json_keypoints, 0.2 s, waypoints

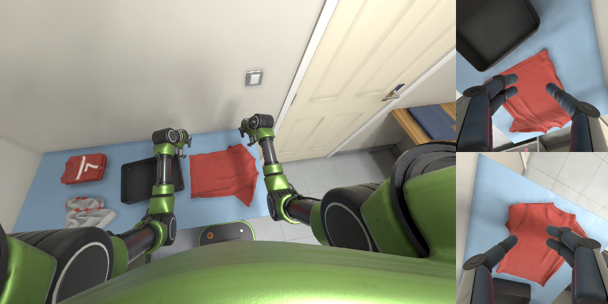R 584 -185 1019, 0 0 -100, -86 -51 1, 45, tips 0 -32 145, 12 31 146, -12 30 146. L 561 157 1020, 0 0 -100, 84 -54 0, 45, tips 0 32 146, 12 -31 147, -12 -30 146. Base. Head -8 62. Camera 98 -9 1823, 46 -7 -88, -14 -99 0
{"right": {"points": [584.2, -185.0, 1139.3, 611.9, -168.8, 1019.1, 555.4, -202.0, 1019.5], "thumb": [0.0, -32.1, 145.4], "index": [11.5, 30.7, 146.5], "middle": [-11.5, 30.2, 146.4]}, "left": {"points": [561.4, 156.6, 1140.1, 588.1, 138.9, 1020.0, 533.5, 174.2, 1020.2], "thumb": [0.0, 31.5, 145.7], "index": [11.5, -30.8, 146.5], "middle": [-11.5, -30.4, 146.4]}, "base": [0.0, 0.0, 0.000], "head": [-0.142, 1.083]}

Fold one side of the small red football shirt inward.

{"right": {"points": [648.2, -166.1, 1132.9, 678.2, -152.0, 1013.0, 619.1, -180.1, 1012.8], "thumb": [0.0, -32.2, 145.3], "index": [11.5, 30.7, 146.6], "middle": [-11.5, 30.0, 146.3]}, "left": {"points": [611.3, 149.5, 1133.1, 639.6, 132.8, 1013.2, 583.3, 165.6, 1013.1], "index": [11.5, -31.4, 146.6], "middle": [-11.5, -30.3, 146.4]}, "base": [0.2, 0.4, 0.000], "head": [-0.144, 1.067]}
